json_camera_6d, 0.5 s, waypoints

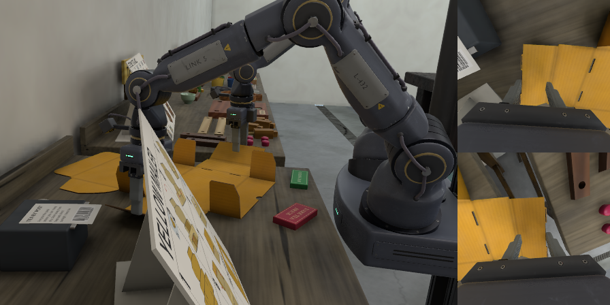R 34 -24 1258, -2 94 35, 40 -31 86, 51. L -162 99 820, -7 97 23, 39 -19 90, 51. Base. Camera 394, 5 -96 -29
{"right": {"position": [0.034, -0.024, 1.258], "rotation": [-0.917, -0.156, 0.367, 0.398, -0.314, 0.862], "gripper": 0.051}, "left": {"position": [-0.162, 0.099, 0.820], "rotation": [-0.918, -0.154, 0.365, 0.390, -0.185, 0.902], "gripper": 0.051}, "base": [0.000, 0.000, 0.000]}

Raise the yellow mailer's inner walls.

{"right": {"position": [0.038, 0.006, 1.281], "rotation": [-0.917, -0.156, 0.366, 0.383, -0.095, 0.919], "gripper": 0.050}, "left": {"position": [-0.169, 0.136, 0.818], "rotation": [-0.918, -0.153, 0.365, 0.396, -0.402, 0.826], "gripper": 0.050}, "base": [0.000, 0.000, 0.000]}
